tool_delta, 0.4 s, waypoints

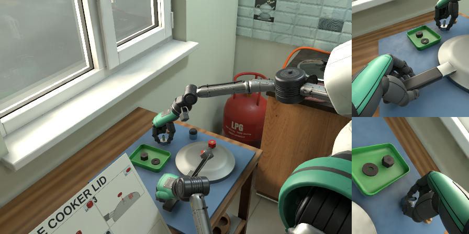R -67 788 1005, 0 100 0, -100 0 7, 11, tips 15 29 124, 16 64 125, 7 45 63, -10 41 56, -22 41 51. L -15 774 725, 19 91 37, 84 4 -54, 26, tips 15 -25 124, 22 -66 126, 4 -66 125, -13 -65 121, -28 -63 109. Base. Camera 819, -1 56 83, 100 3 0

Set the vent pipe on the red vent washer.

R503496473500501501489t502520494i503481493m500500500r500502499l501499501 L500500500500500500485t502469489i499516495m500506498r500503499l500502500 B500500500
